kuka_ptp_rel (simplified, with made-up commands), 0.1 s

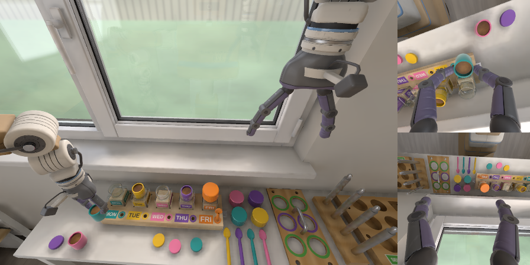R joints 147 8 -119 82 -84 56 62, 375 -163 446, 0 0 -100, 0 100 0, 126, tips 0 -74 146, 0 74 147. L joints 105 51 -119 112 -70 1 44, 349 348 137, 0 -1 -100, 26 97 -1, 36, tips 0 27 147, 0 -26 147. Torso joints 521. Base. Camera 106 6 644, 79 4 -61, 5 -100 0

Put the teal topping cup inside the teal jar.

L: PTP_REL {A1 1.35, A2 -2.90, A3 0.34, A4 -4.15, A5 -0.98, A6 2.83, A7 2.98}
L: GRIP(21.4)
